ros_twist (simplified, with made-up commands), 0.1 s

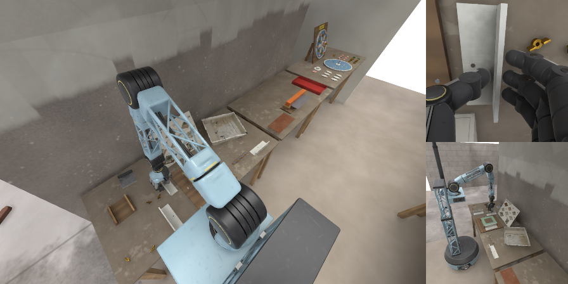R 593 64 50, 0 9 -100, 0 100 9, 16, tips 0 -21 176, 30 20 178, 0 18 178, -30 19 178. Base. Head -43 50. Camera -3 152 1081, 47 -44 -77, -68 -73 0

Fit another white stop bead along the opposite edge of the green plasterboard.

twist: {linear: {x: 0.000, y: 0.010, z: -0.009}, angular: {x: 0.00, y: 0.00, z: 0.00}}
gripper: {position: 0.006}
thumb: {thumb_x: 0.000, thumb_y: 0.011, thumb_z: 0.000}
index: {index_x: 0.000, index_y: 0.000, index_z: 0.000}
middle: {middle_x: 0.000, middle_y: -0.012, middle_z: 0.000}
ring: {ring_x: 0.000, ring_y: -0.022, ring_z: 0.000}
cmd_vel: {linear: {x: 0.000, y: 0.000}, angular: {z: 0.00}}
head: {pan: 0.00, tilt: 0.00}
